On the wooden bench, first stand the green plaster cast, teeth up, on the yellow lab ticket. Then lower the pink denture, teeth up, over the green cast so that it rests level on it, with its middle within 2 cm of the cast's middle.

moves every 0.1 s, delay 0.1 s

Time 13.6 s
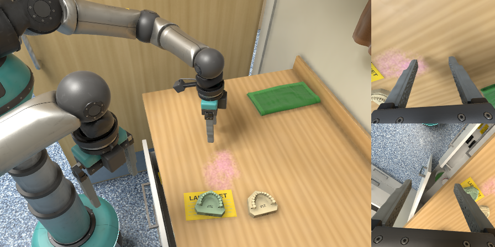C548 R466625319499600500566501575080e410576285 L520659386510600498517500599058e474606438

L504500549500501498500e490439537
L504499547500501498500
L504498545500501498500e496417509
L505498545499501497500e495433500
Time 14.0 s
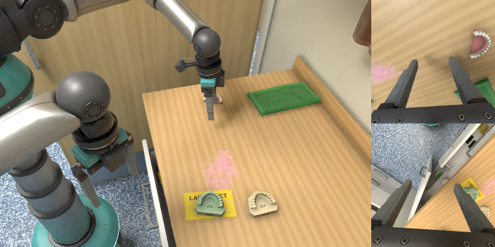C548 R466625319499600500566501575080e410576285 L521659407512599498519500598058e469581453

L506498550499500497500e491453500
L505500548499500497500
L503504539
L502507526500501499500
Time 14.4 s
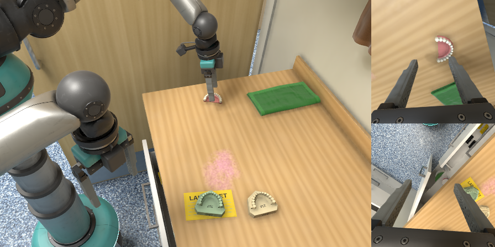C548 R466625319499600500566501575080e410576285 L523659426516599496519500598058e466560454

L501507514
L500506506
hold
hold
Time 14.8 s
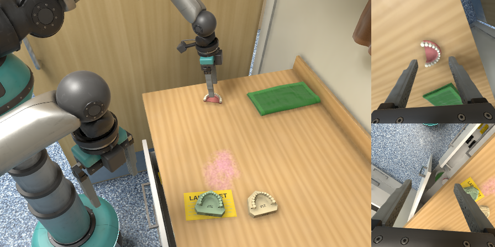C548 R466625319499600500566501575080e410576285 L524662432517599496520500598058e465559455

hold
L501506499
L502513499500499500500
L502518499
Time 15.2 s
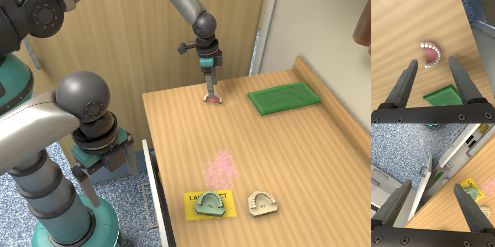C548 R466625319499600500566501575080e410576285 L524664432517599496520500598058e466560455

L502517499
L501515499
L501511500500500499474
L501507500
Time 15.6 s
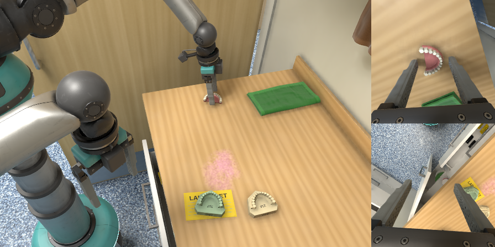C548 R466625319499600500566501575080e410576285 L524671431517599496519500598057e467567455

hold
L500501499
hold
hold
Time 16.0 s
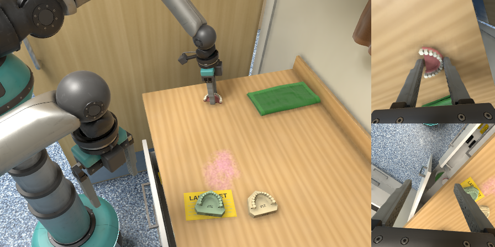C548 R466625319499600500566501575080e410576285 L525672431517598496519500598037e467568455

L500500500500500500492
hold
L500497500
L500493500
L500487498500499500500
L500482495500498500500
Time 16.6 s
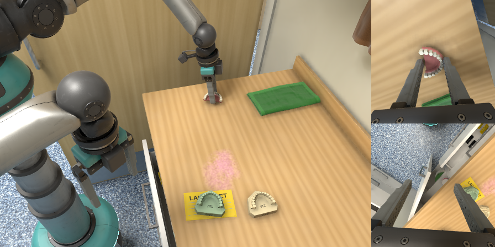C548 R466625319499600500566501575080e410576285 L525670431517598496519500598037e467567455

L500480490500497500500
L499481486500497501500
L499487488500497501500
L499492492500497500500
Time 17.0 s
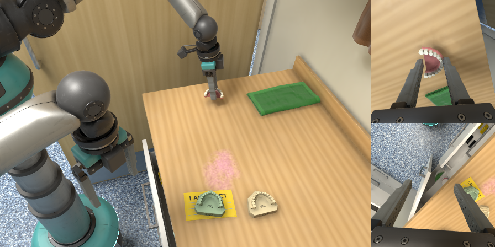C548 R466625319499600500566501575080e410576285 L524662427517598497515500599037e466562454

L499497496
hold
hold
hold
L500498494
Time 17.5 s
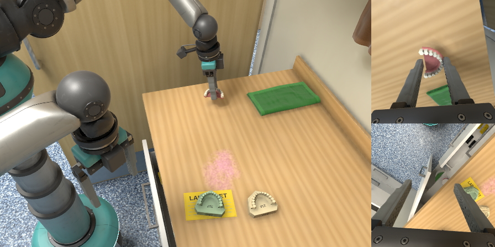C548 R467625319499600500566501575080e410576285 L524661425517598498513500599037e466561454

L499494486
L498491474
L497491463
L496494459
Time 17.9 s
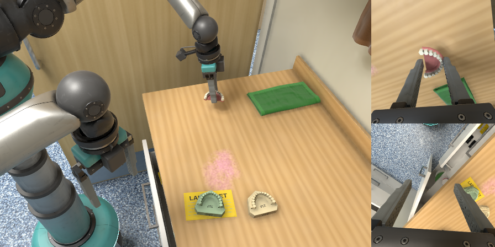C548 R466625319499600500566501575080e410576285 L524658417517598498513500599037e467562454

L496497459
L496499460
L497501458e504577488
L497501454e508569474
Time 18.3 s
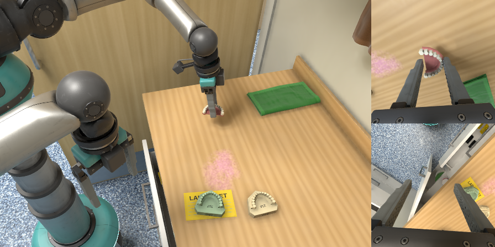C548 R466625319499600500566501575080e410576285 L522656400517598498513500599037e469580453

L496500447
L495500445
L495501444
L495501444
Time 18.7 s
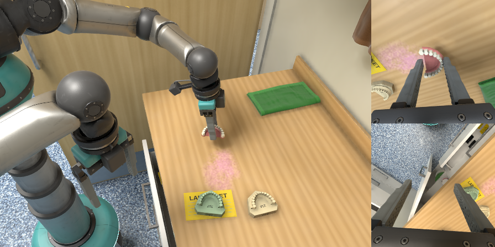C548 R466625319499600500566501575080e410576285 L520656378517598498513500599037e474605439

L495500444
L496500445
L496500445
L496500446
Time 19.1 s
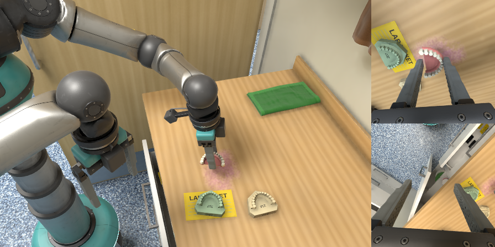C548 R466625319499600500566501575080e410576285 L518656354517598498513500599037e479613417

L496502453
L497504463
L498508476
L499511487
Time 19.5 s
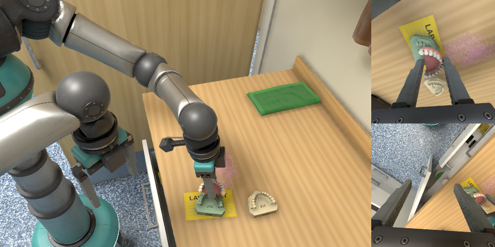C548 R466625319499600500566501575080e410576285 L517657335517598498513500599037e479614398

L500513495
L499512499
L500509500
L500507500
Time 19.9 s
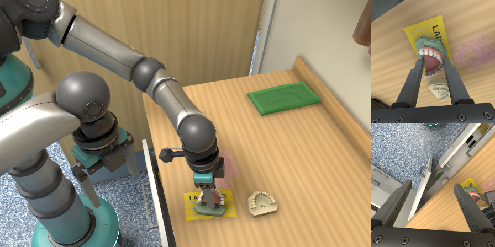C548 R466625319499600500566501575080e410576285 L516662333517598498513500599037e478615395

hold
hold
L501500500
hold
hold
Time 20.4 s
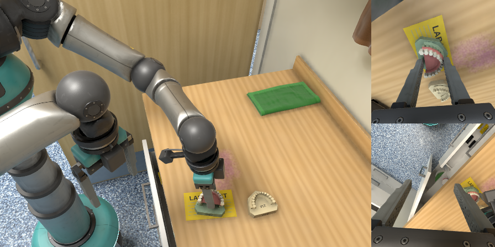C548 R466625319499600500566501575080e410576285 L517663333517598498513500599037e478616395

hold
L500500500500500500521
hold
hold
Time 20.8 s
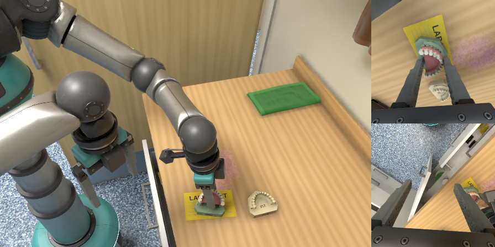C548 R466625319499600500566501575080e410576285 L517663333517598498513500599042e478616395

hold
hold
hold
L499498500500500500522
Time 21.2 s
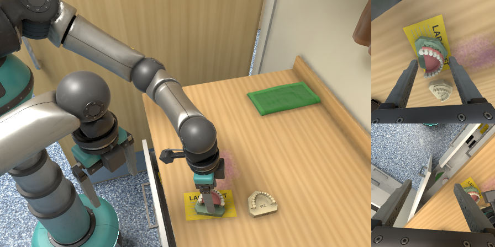C548 R466625319499600500566501575080e410576285 L517663333517598498513500599058e478616395

L499494501
L499483501500499500500
L500474500
L500470500
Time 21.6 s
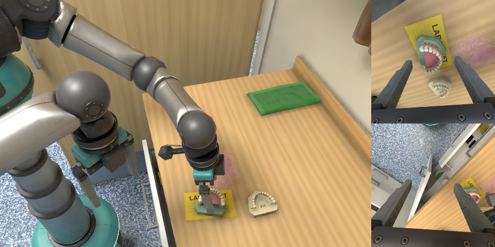C548 R467625319499600500566501575080e410576285 L516658333518598498512500599080e478615395

L500471500
L500478500
L500486500e505490499
L500494499e504492501
